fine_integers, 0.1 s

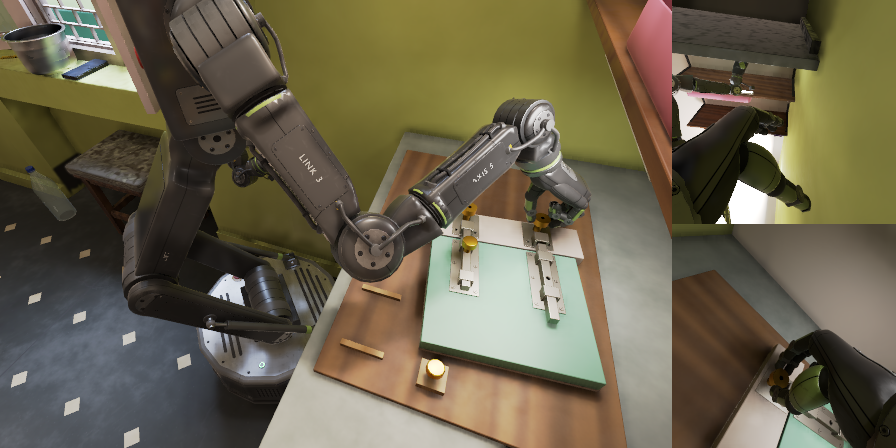R 515 -423 873, -1 1 -100, 84 -53 -1, 20, tips 16 30 124, 24 65 125, 6 65 125, -10 40 65, -22 39 59. L 228 188 797, 62 28 73, -45 89 3, 96, tips 15 12 123, 21 -106 124, 4 -106 125, -13 -107 122, -28 -104 102. Base. Camera -2 -711 1344, 24 65 -72, 92 -38 -3
51475,-42296,87300,-27411,-15087,113,2014,1560,2955,12407,2354,6464,12460,648,6475,12477,-983,4003,6508,-2165,3913,5893,22783,18830,79747,-1433,7455,4557,9600,1503,1206,12306,2110,-10573,12421,396,-10627,12528,-1255,-10688,12155,-2815,-10442,10219,0,0,0

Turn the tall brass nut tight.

51509,-42308,87331,-27665,-14603,105,357,2008,6692,10557,2053,4613,11771,538,4683,11583,-981,4001,6212,-2055,3960,5619,22771,18825,79752,-1436,7450,4555,9600,1503,1206,12306,2110,-10573,12421,396,-10627,12528,-1255,-10688,12155,-2815,-10442,10219,-3,-3,1
